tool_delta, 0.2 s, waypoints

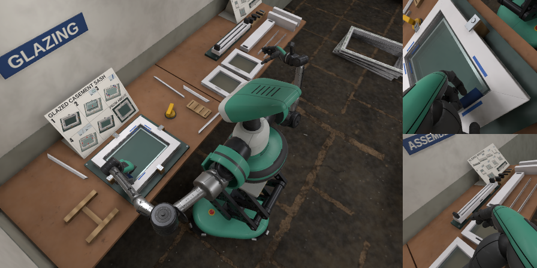R 402 961 1163, -84 52 15, 18 0 98, 96, tips 15 -12 123, 21 106 124, 4 106 125, -13 107 122, -28 104 102. L -313 1194 503, -28 94 -17, -52 -30 -80, 32, tips 15 -15 108, 16 -80 109, 7 -44 74, -10 -40 66, -22 -39 59. Base. Camera 1263, 4 84 54, 100 -5 0

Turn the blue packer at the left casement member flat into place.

R501499500500500500500 L501508502499500500497t499500500i501508500m500500500r500500500l500500500 B500500500
